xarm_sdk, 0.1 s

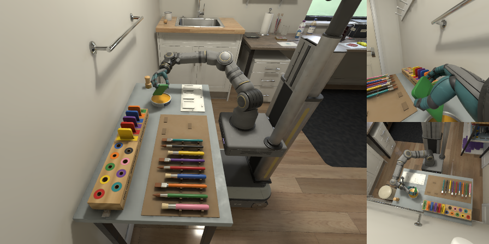R 517 -42 128, -28 78 -56, 81 50 30, 51, tips 13 8 105, 20 72 105, 6 72 105. Base. Camera 393 747 577, 1 -75 -66, -100 -3 1
arm.set_servo_cartesian([517.1, -42.5, 128.5, 151.6, -50.6, 144.6])
arm.set_gripper_position(537)
arm.move_thumb(12.6, 8.2, 104.5)
arm.move_index(20.1, 71.8, 105.5)
arm.move_middle(5.8, 71.6, 105.4)
base.move(0.0, 0.0, 0.0)

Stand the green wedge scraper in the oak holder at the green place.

arm.set_servo_cartesian([546.6, -24.3, 133.0, 149.2, -59.3, 140.1])
arm.set_gripper_position(384)
arm.move_thumb(13.6, 24.2, 102.6)
arm.move_index(19.7, 64.5, 105.3)
arm.move_middle(5.5, 61.7, 104.0)
base.move(0.2, 0.1, 0.0)
